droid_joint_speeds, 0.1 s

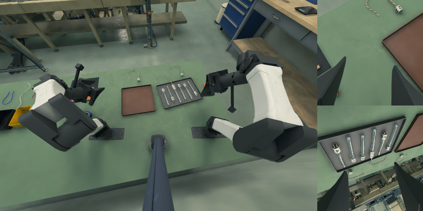R joints -17 -32 122 75 52 -36, 226 -262 162, 38 52 -76, -48 81 32, 75. L joints -45 -28 138 54 49 103, 308 343 147, 62 -32 -72, -57 -81 -13, 75. Camera -95 -1 627, 48 -1 -88, -2 -100 0

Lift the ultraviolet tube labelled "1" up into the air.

[0.11, 0.00, 0.00, -0.04, 0.07, 0.08, 0.00, 0.01, 0.00, 0.00, 0.00, 0.00, -0.01, 0.00]
